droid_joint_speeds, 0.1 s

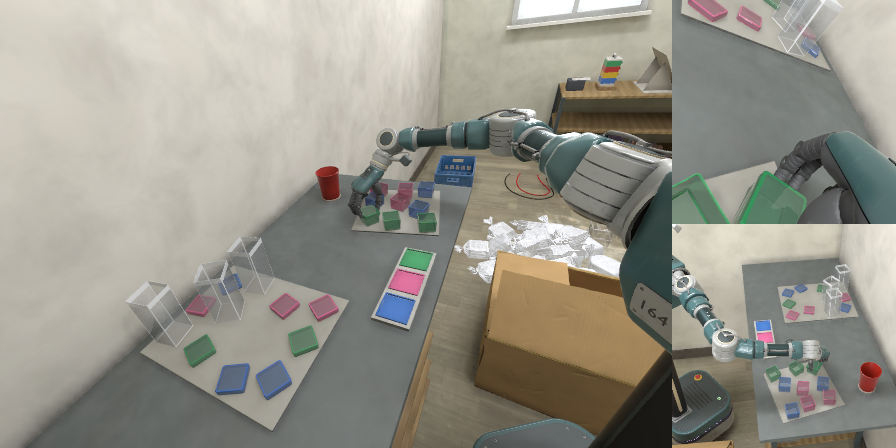R joints 112 106 -117 67 122 -63 -65, 331 -651 48, 1 3 -100, 95 30 2, 49, tips 16 14 124, 24 78 125, 6 78 124, -10 42 56, -22 42 51. Torso joints 607. Base. Camera 482 178 577, -4 -83 -56, -98 14 -13

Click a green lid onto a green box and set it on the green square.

[-0.10, 0.06, 0.48, 0.10, -0.26, -0.27, 0.24, 0.64, 0.000, 0.000, 0.000, 0.000, 0.000, 0.000, 0.000, 0.000, 0.000, 0.000, 0.000, 0.000, 0.000, 0.000, 0.000, 0.000, 0.000, 0.000, 0.00]
